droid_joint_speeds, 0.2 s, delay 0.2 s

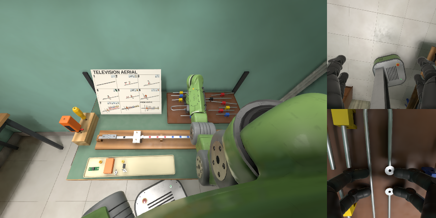R joints 27 6 41 50 138 121 -47, 504 -416 6, 0 -1 -100, -93 37 0, 39, tips 19 -27 131, 18 27 131, -18 27 131, -18 -27 130. L joints 100 -37 90 61 62 -150 125, 19 541 134, 0 0 -100, 96 -28 0, 126, tips 18 74 147, 18 -74 147, -18 -74 147, -18 74 147. Torso joints 778. Base. Head -25 55. Camera 96 -29 754, 52 -24 -82, -42 -91 0

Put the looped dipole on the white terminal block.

[-0.18, -0.59, 0.73, 0.36, -0.56, 0.84, 0.04, 0.81, 0.000, 0.000, 0.000, 0.000, 0.000, 0.000, 0.000, 0.000, 0.000, 0.000, 0.000, 0.000, 0.01, 0.01, -0.01, -0.01, 0.00, 0.00, -0.01, 0.00, 0.000, 0.000, 0.000, 0.000, 0.000, 0.000, 0.000, 0.000, 0.000, 0.000, 0.000, 0.000, 0.000, 0.000, 0.000, 0.00, 0.00, 0.00]
